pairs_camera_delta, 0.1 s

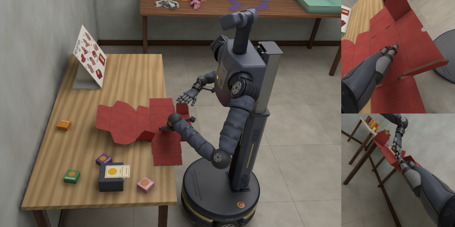R 104 -29 2142, -38 91 17, -39 1 -92, 29, tips 55 104 74, 25 142 98, 4 154 101, -17 145 97, -40 123 85. L 13 147 1874, 3 86 51, 27 49 -83, 30, tips 55 -104 74, 27 -143 97, 5 -156 98, -18 -145 98, -40 -123 85. Base. Camera 2069, 4 -78 -62

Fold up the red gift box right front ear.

R: position x=-1 y=-3 z=-19 rotation rx=+4.5 ry=-2.4 rz=-7.9 grip=+1 thumb thumb_x=+0 thumb_y=+0 thumb_z=+0 index index_x=+2 index_y=+2 index_z=-2 middle middle_x=+0 middle_y=+0 middle_z=+0 ring ring_x=+0 ring_y=-1 ring_z=+1 little little_x=+0 little_y=-1 little_z=+1 | L: position x=+0 y=+7 z=+0 rotation rx=-2.1 ry=+0.4 rz=-1.1 grip=-15 thumb thumb_x=+0 thumb_y=+0 thumb_z=+0 index index_x=+0 index_y=+0 index_z=+0 middle middle_x=-3 middle_y=+13 middle_z=+14 ring ring_x=+1 ring_y=+2 ring_z=+1 | base forward=+0 left=+0 turn_left=+0.0
